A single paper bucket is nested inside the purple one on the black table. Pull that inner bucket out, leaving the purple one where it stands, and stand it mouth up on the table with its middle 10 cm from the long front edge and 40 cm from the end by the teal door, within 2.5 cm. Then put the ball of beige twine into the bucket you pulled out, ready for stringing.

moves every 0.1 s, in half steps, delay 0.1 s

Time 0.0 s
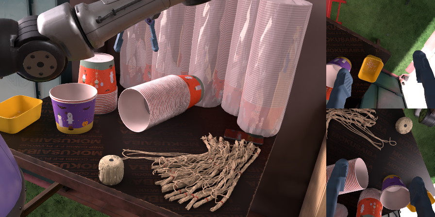C525 R483572495500600500405500467100e514512422 L356558477500600500406500467100e292515431

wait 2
R504506502
R508516504501498504500e510522500
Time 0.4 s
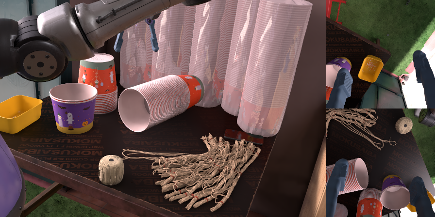C525 R483573496500600500405500467100e514512422 L356558477500600500406500467100e292515431

R511528505500498507500e518540502
R513540508499496508500e521550505
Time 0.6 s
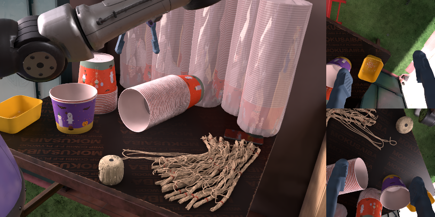C525 R484576496497600500406497467100e516516422 L356558477500600500406500467100e292515430

R510550510499492508500e520560510
R502562513500490510500e519572516
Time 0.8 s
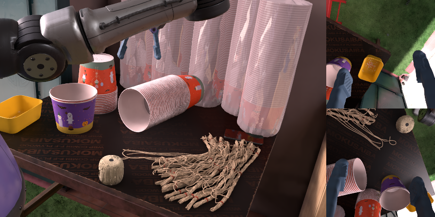C525 R485581497493600499407493464100e519523423 L356558477500600500406500467100e292515430

R491570519498486511500e515580524
R477578523498482511500e507588534
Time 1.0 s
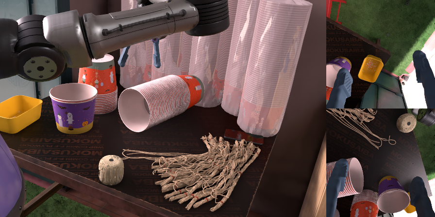C525 R485589499489599498409489459100e520532426 L356557477500600500406500467100e292515431

R461584528500478510500e500594544
R443582533499472508500
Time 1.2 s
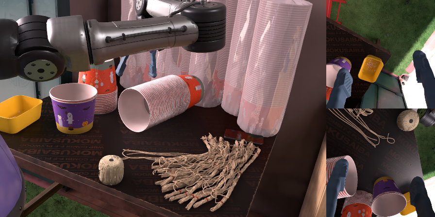C525 R481598502485599497414485452100e520543430 L356558477500600500406500467100e292515430

R424576537500468507500e474584567
R409570538502464503500e463574568
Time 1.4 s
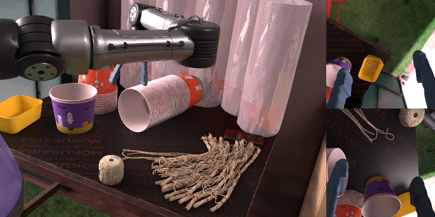C525 R472607507482598494421482441100e518552438 L356557477500600500406500467100e292515431

R399556540507460500500e452562574
R393544540508458497500e441548579
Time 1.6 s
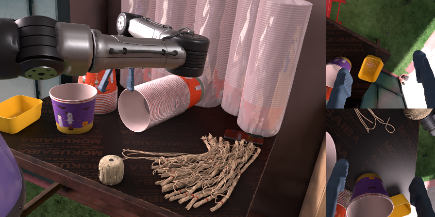C525 R461614511483598493431483429100e512560446 L356558477500600500406500467100e292515431

R390530539510458493500e434534579
R391518536511458492500e432520573
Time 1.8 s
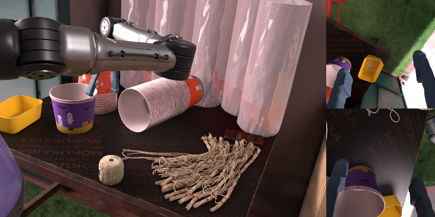C525 R449618516487599494444487418100e505564455 L356558477500600500406500467100e292515430

R398508533513460491500e432510566
R409498531515464490500e436502555
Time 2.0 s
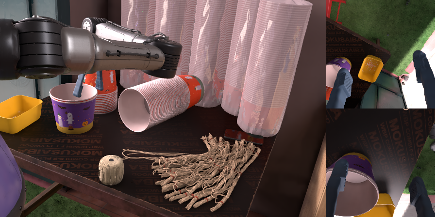C525 R437619520491600496457493410100e497565463 L356558477500600500406500467100e292515431

R420494525513468488500e440494547
R435490522513474488500e449490539
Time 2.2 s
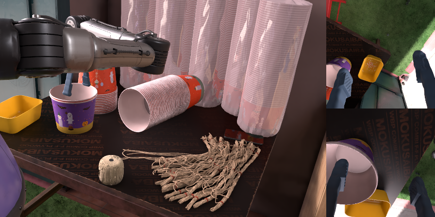C525 R428618523496600500469499405100e490565469 L356557477500600500406500467100e292515431

R448490517511478492500e461490528
R465492510508484494500e472490520
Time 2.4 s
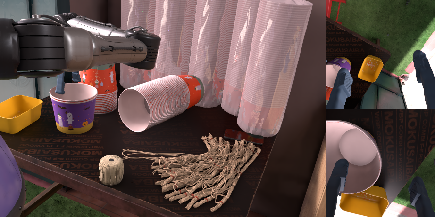C525 R422617525500600505477504403100e485563472 L356558477500600500406500467100e292515431

R480494507505492497500
hold
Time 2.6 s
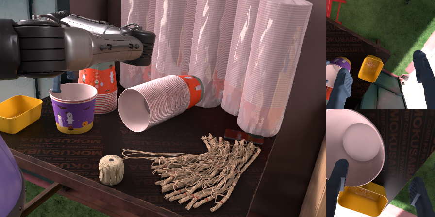C525 R420616525501600507481507402100e483563474 L356558477500600500406500467100e292515430

hold
hold
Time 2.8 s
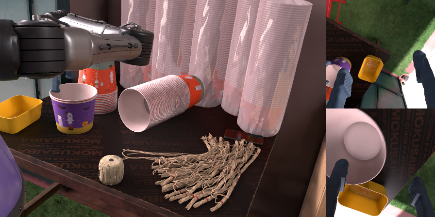C525 R419616526501600507481507402100e483563474 L356558477500600500406500467100e292515430

hold
R499516498500500500472
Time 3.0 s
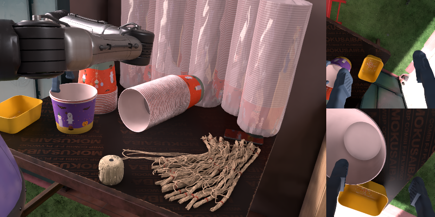C525 R419616526501600507481507402100e483563474 L356558477500600500406500467100e292515430

R500534497500500500460
R500546497500500500460
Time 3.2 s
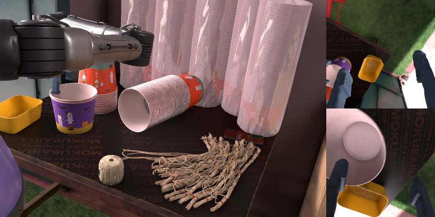C525 R419620525501600507481507402095e483564474 L356558477500600500406500467100e292515430

R500548497500500500460
R499540498500500500460
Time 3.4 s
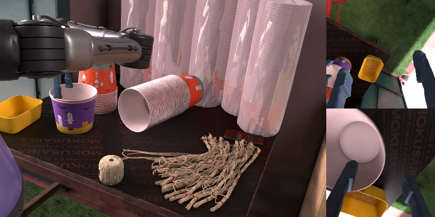C525 R420625525501600506481507402060e483566473 L356558477500600500406500467100e292515430

R499530498500500500462
R499526498
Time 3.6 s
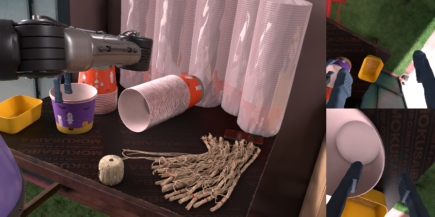C525 R419629525501600506481507402043e482568473 L356558477500600500406500467100e292515430

R500522500
R500514500
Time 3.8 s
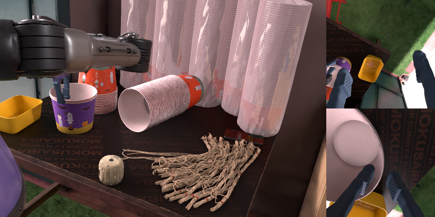C525 R419631525501600506481507402022e482569473 L356558477500600500406500467100e292515430

hold
hold
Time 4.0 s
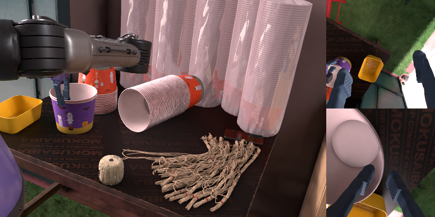C525 R419632525501600506481507402022e482569473 L356558477500600500406500467100e292515430

hold
R500500500500500500478
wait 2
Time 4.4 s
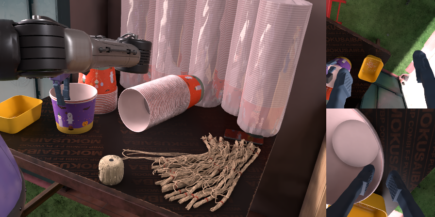C525 R419632525501600506481507402019e482569473 L356558477500600500406500467100e292515430

hold
hold
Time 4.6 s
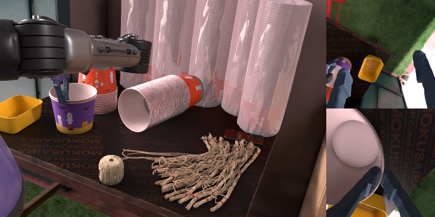C525 R419632525501600506481507402003e482569473 L356558477500600500406500467100e292515430

hold
R500490500
